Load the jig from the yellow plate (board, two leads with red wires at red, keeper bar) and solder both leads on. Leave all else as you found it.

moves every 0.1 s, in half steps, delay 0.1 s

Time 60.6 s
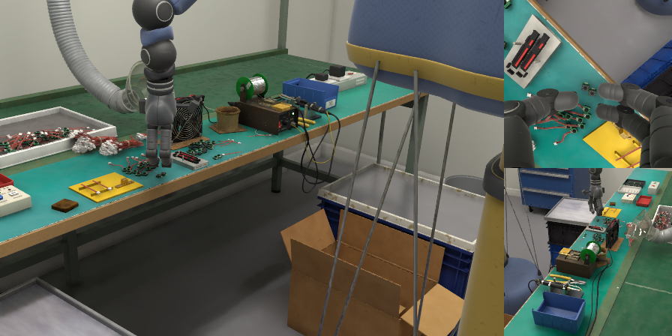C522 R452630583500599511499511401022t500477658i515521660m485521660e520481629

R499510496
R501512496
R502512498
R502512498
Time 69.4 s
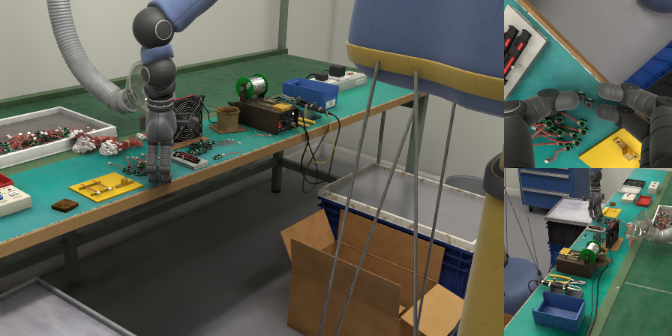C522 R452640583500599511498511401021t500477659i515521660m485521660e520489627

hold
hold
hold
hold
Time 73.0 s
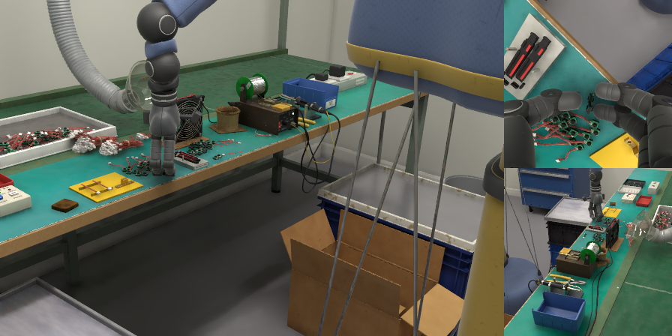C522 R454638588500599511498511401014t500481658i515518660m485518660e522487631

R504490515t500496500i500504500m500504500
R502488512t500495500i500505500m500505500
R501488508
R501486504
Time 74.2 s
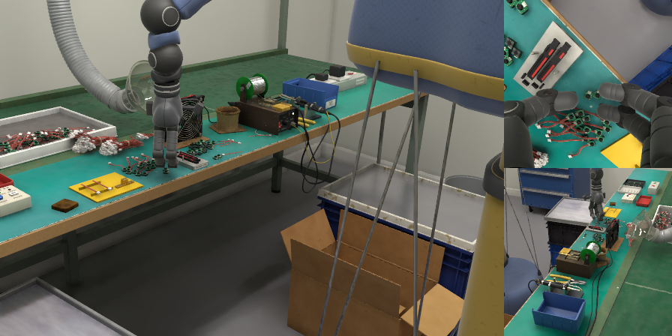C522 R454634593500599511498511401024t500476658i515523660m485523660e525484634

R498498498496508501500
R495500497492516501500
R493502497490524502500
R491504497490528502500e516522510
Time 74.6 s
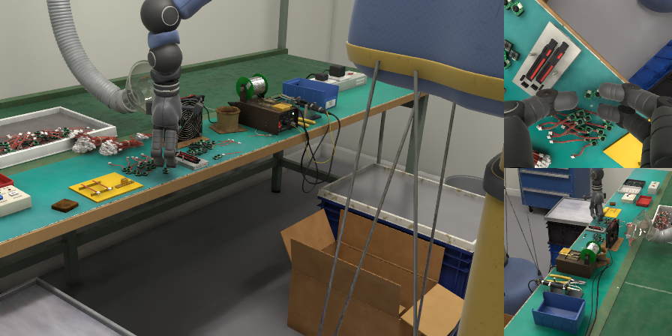C522 R454634593500600508493508401024t500476658i515523660m485523660e526485635

R489504498488528502500e518522511
R491502495488528504500e518520513
R493502495490526504500e520524513
R493500497492520501500
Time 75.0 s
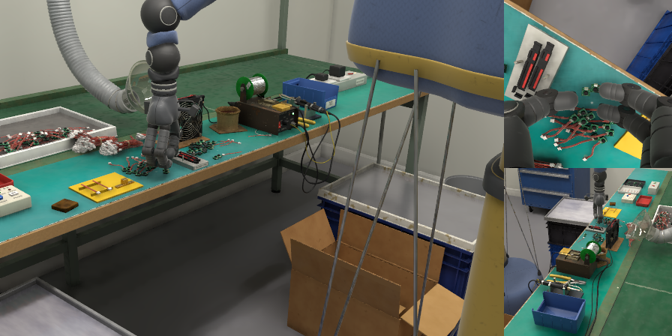C522 R452635592500600500472500404024t500476658i515523660m485523660e530489638

R496500499494512501500
hold
hold
hold
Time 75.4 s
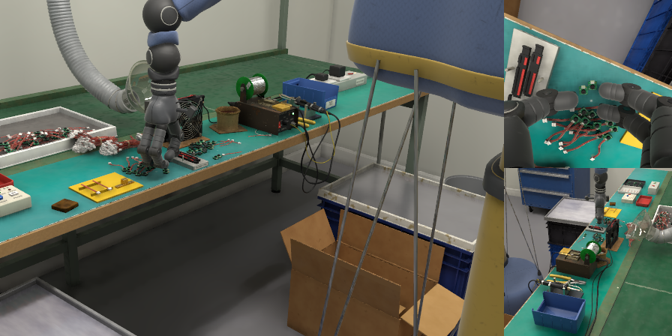C522 R451636592499600495463495407024t500476658i515523660m485523660e533492640

hold
hold
hold
hold
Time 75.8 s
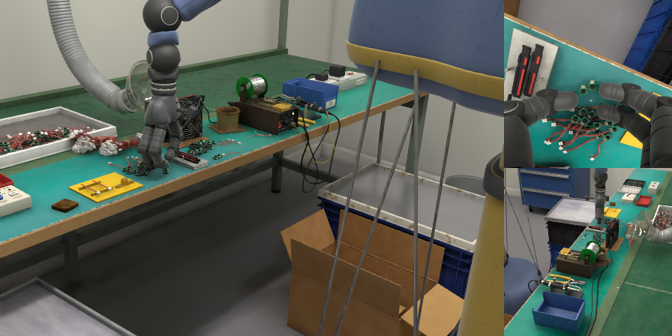C522 R451636592499600495463495407024t500476658i515523660m485523660e533492640

hold
hold
hold
hold
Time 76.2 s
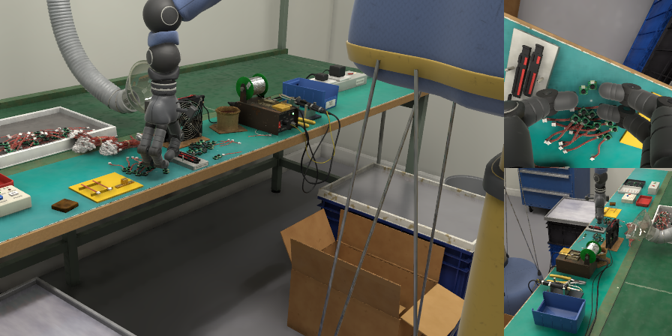C522 R451636592499600495463495407024t500476658i515523660m485523660e533492640

hold
hold
hold
hold
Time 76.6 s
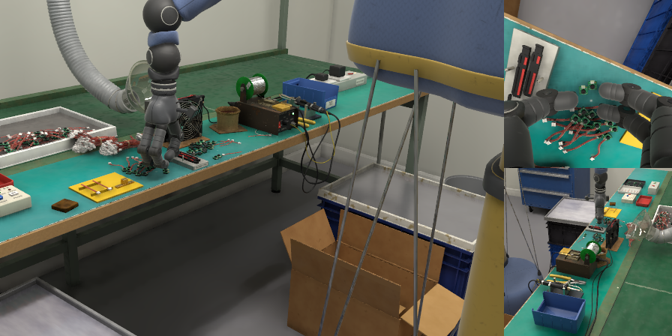C522 R451636592499600495463495407024t500476658i515523660m485523660e533492640

hold
hold
hold
R502504498
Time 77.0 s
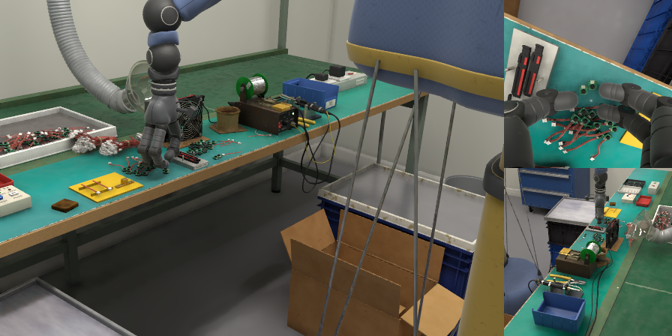C522 R451636592499600495463495407024t500476658i515523660m485523660e533492640

R500510498502498500500
R500514498
R500514498
R502512498
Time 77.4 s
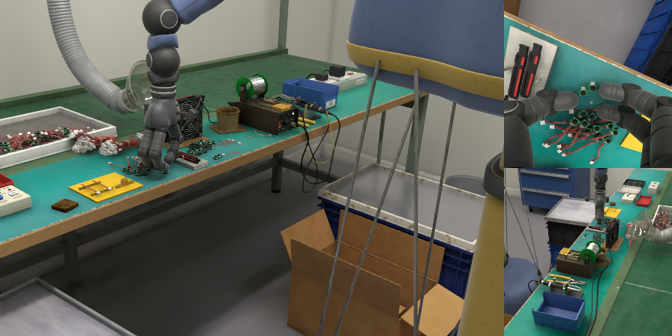C522 R451638592499600496464496407024t500476658i515523660m485523660e532493639

R500508498
hold
hold
R502498498t500506500i500496500m500496500
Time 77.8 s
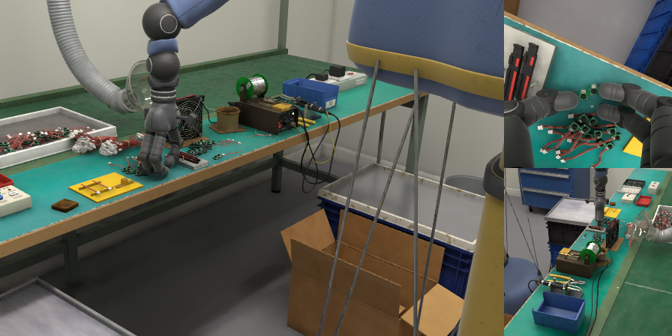C522 R451640592499600496464496407024t500476658i515523660m485523660e532495638

Rt500507500i500495500m500495500
Ri500495500m500495500
R500498498t500499500i500499499m500495500
Rm500495500
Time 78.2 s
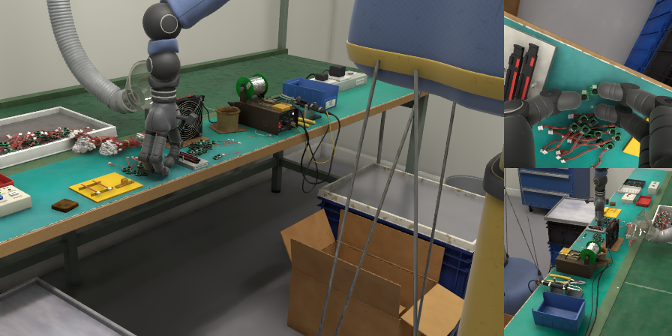C522 R451640592499600496464496407017t500480659i515521661m485519660e532495638

Rm500495500
Rm500495500
Rm500495500
Rm500495500
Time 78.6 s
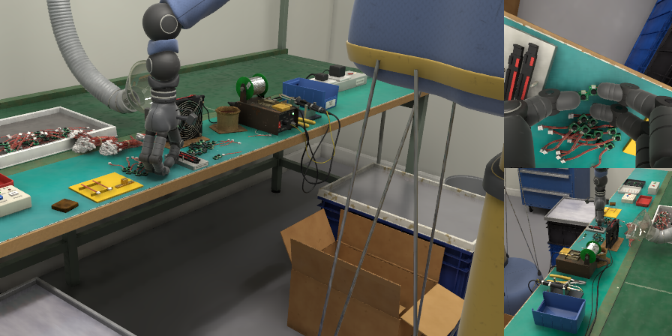C522 R451640592499600496464496407016t500479659i515521660m485514660e532495638

Rt500501500m500498500
Rt500503498i500498499m500499499
Rt500504498i500497499
hold
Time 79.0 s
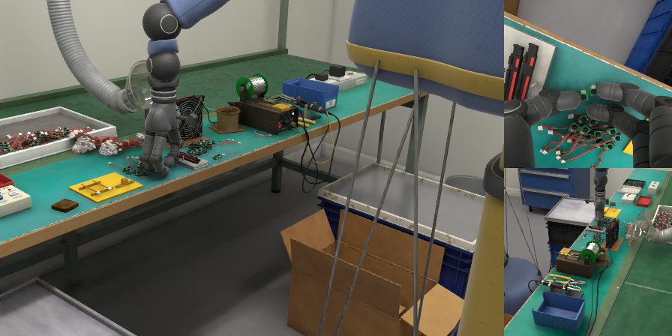C522 R451640592499600496464496407013t500479659i515521660m485509660e532495638

Rt500503499
hold
hold
hold
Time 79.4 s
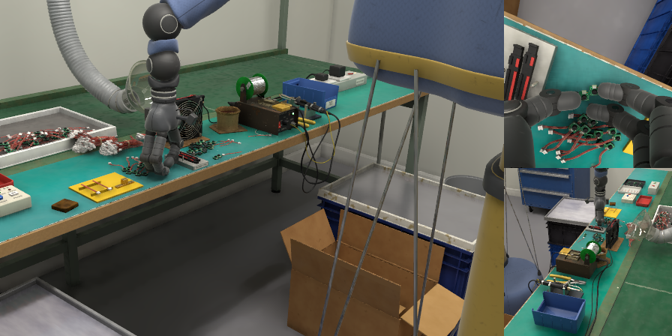C522 R451640592499600496464496407012t500480659i515521660m485509659e532495638

hold
hold
hold
R500494498
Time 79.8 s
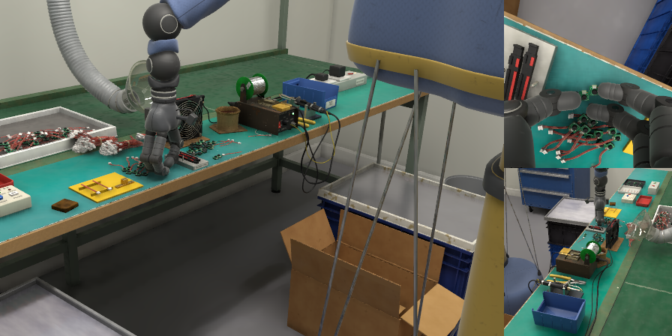C522 R451640592499600496464496407012t500480659i515521661m485509659e532495638

R500488500
R503476506500504500500
R504466515500510500500
R507460533500518500500
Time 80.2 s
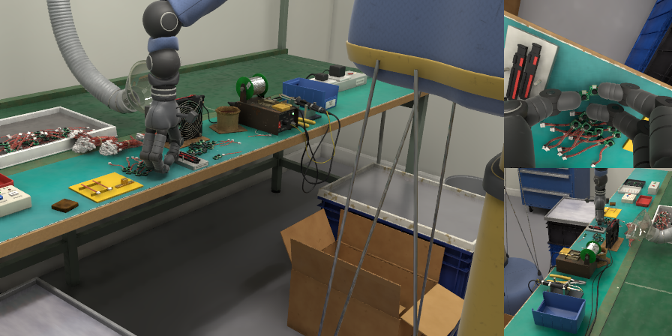C522 R451638593499600496463496407012t500480659i515521661m485509659e533493639

R512462549500524500500e527480528
R516472562500530500500
R517484566500532500500
R514496565500532500500
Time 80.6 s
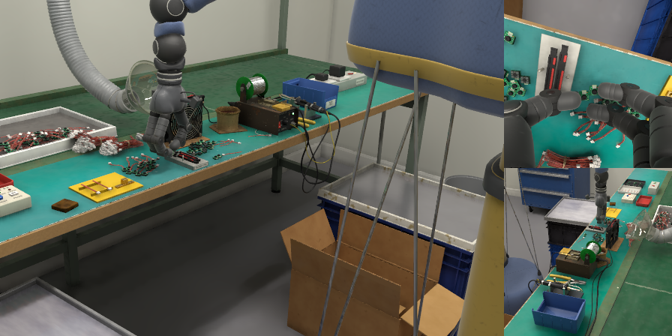C522 R453631603498600496448496415012t500480659i515521661m485509659e539489646

R512506553500528500500
R510508537502520500500
R508506523502512500500
R501500508500506500500
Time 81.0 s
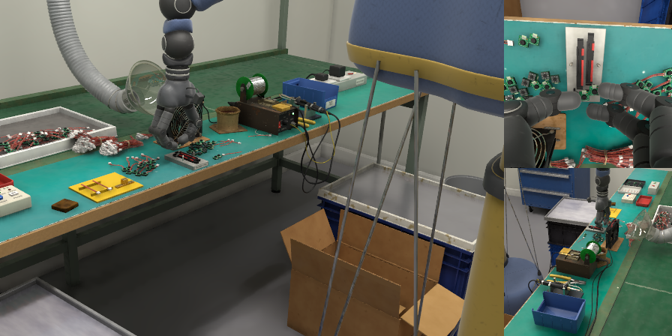C522 R456632615497600497432496427012t500480659i515521661m485509659e546491650

R500498500
hold
Rt500502500i500495498
hold
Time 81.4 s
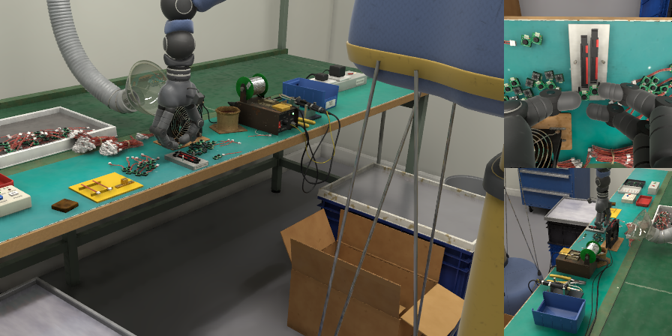C522 R456632617497600496430496429012t500480659i515521661m485509659e547492651

hold
hold
R500496498
hold
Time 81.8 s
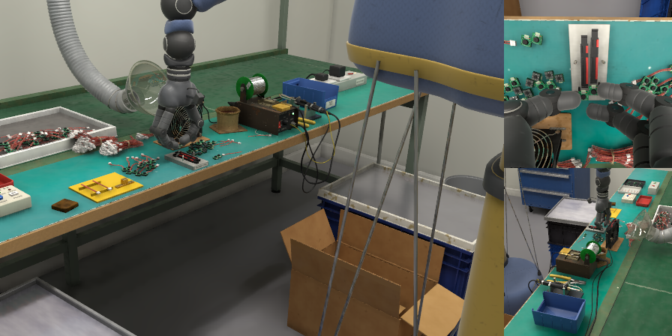C522 R456632617497600497430496429013t500479660i515520660m485509659e547492651

hold
hold
hold
hold
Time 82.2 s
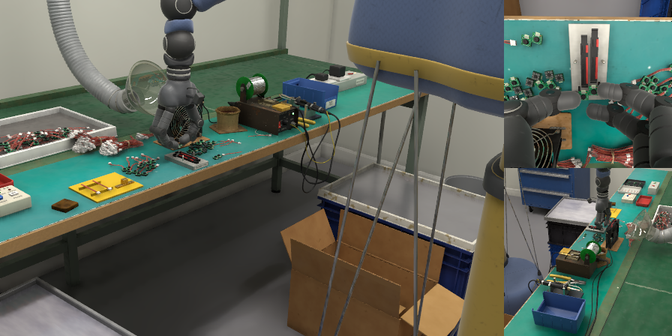C522 R456632617497600497430496429013t500479660i515520660m485509659e547492651

hold
hold
hold
hold
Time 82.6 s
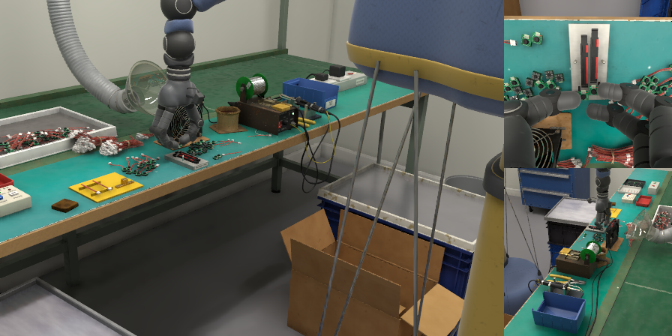C522 R456632617497600497430496429013t500479660i515520660m485509659e547492651

hold
hold
hold
hold
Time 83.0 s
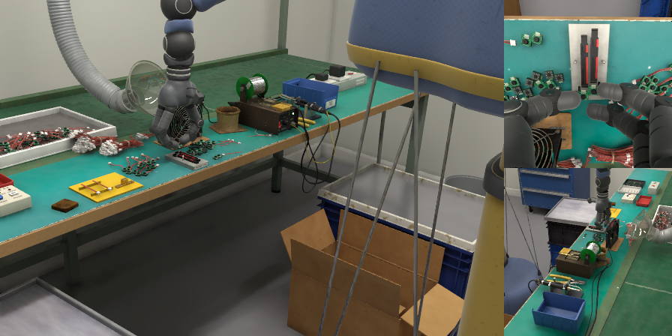C522 R456632617497600497430496429013t500479660i515520660m485509659e547492651

hold
R497500496502498500500
R497506494502496500500
R497510494
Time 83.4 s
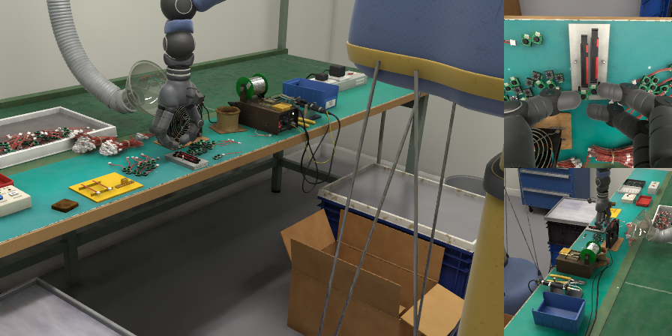C522 R456632617497600497430496428013t500479660i515520660m485509659e547492650

R500512498500498500500e493508493
R500508498500498500500e495504495
R500504498e497504496
hold
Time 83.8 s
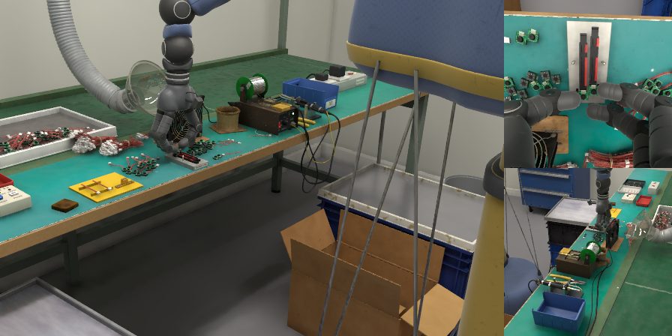C522 R456635616498600497432496427013t500479660i515520660m485509659e545493649

hold
R500498498
hold
hold
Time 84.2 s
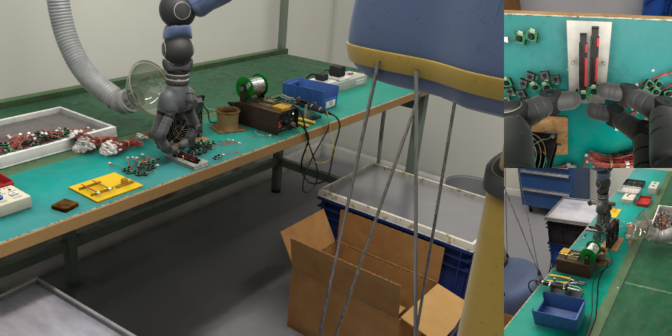C522 R455636616498600497432496427013t500479660i515520660m485509659e545493649

hold
hold
hold
hold
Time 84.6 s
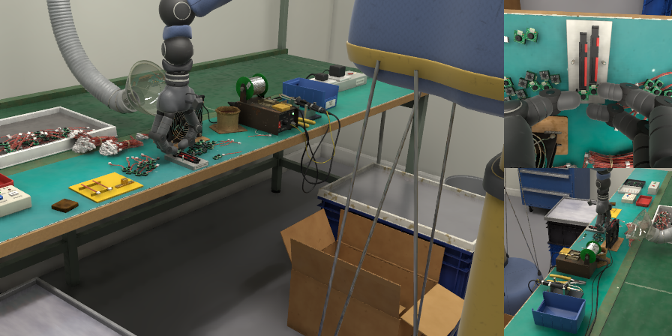C522 R455636616498600497432496427013t500479660i515520660m485509659e545493649

hold
R502498498
hold
R502500498
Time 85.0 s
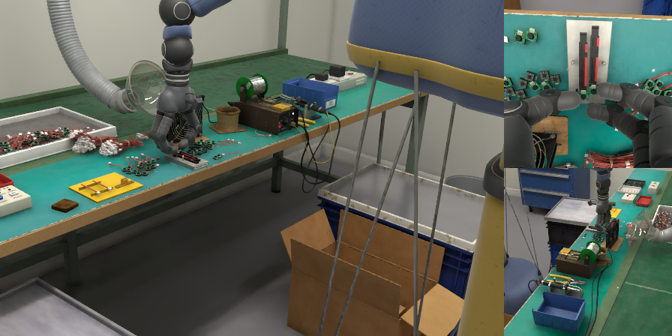C522 R456636616498600497432496427013t500479660i515520660m485509659e545493649

hold
R499502496
R499502496
hold
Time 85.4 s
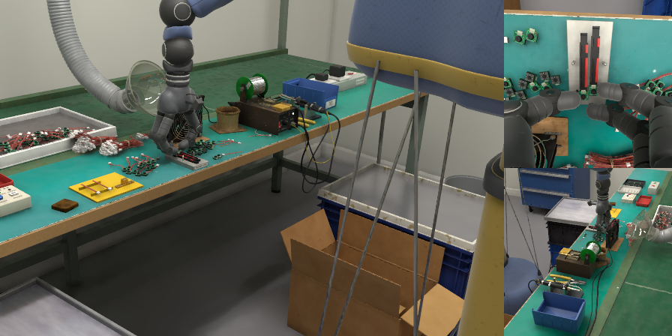C522 R456636616498600497432496427013t500479660i515520660m485509659e545493649

R502500498
R502502498
R500496498
hold
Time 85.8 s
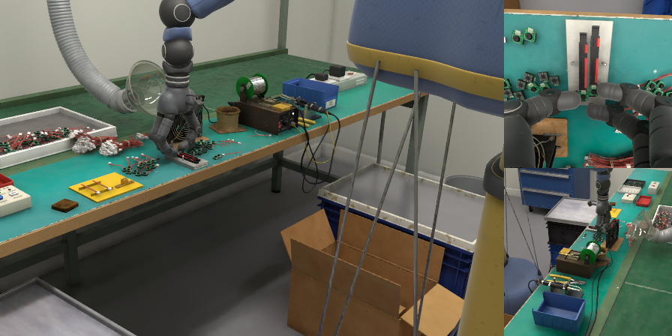C522 R456637616498600497432496427013t500479660i515520660m485509659e545494649

hold
R502498498
hold
hold
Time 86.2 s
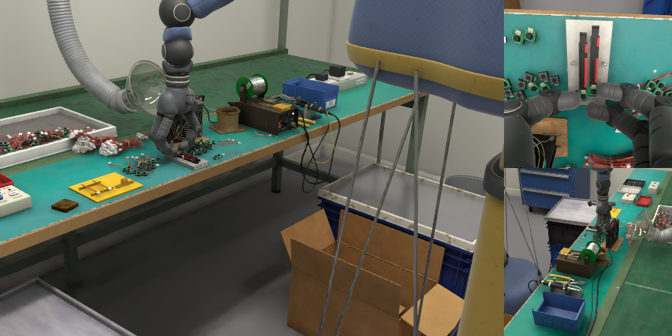C522 R456637616498600497432496427013t500479660i515520660m485509659e545494649

hold
Rt500503498i500497499
hold
R499500496
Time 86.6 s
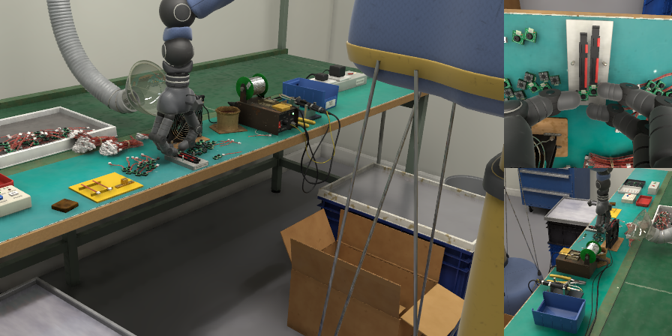C522 R456637616498600497432496427013t500479660i515520660m485509659e545494649

R499502496
R500496498
R502496498
hold
